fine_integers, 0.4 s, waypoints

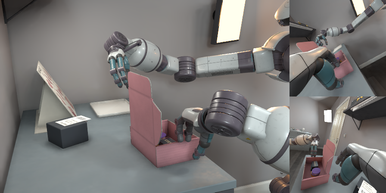R 879 -41 1068, -15 50 -85, 42 82 40, 38, tips 22 29 153, 30 87 155, 6 87 154. L 743 305 929, 9 -43 -90, -15 89 -44, 49, tips 22 -23 153, 30 -91 154, 6 -95 154. Base. Camera 1027 1145 1283, -18 -96 -22, -98 19 -5
87890,-4120,106760,-5538,-27460,-6891,3750,2154,2899,15323,2957,8694,15471,578,8685,15429,74252,30508,92887,-2528,29961,-6910,4942,2164,-2318,15313,2993,-9075,15441,562,-9525,15442,0,0,0

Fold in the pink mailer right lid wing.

91705,-2439,104402,-10464,-23819,-5937,3757,2133,2937,15338,2954,8682,15484,580,8708,15436,74312,30300,92050,-2533,30141,-6658,5076,2081,-2312,15318,2992,-9788,15455,668,-8985,15454,-8,0,-2
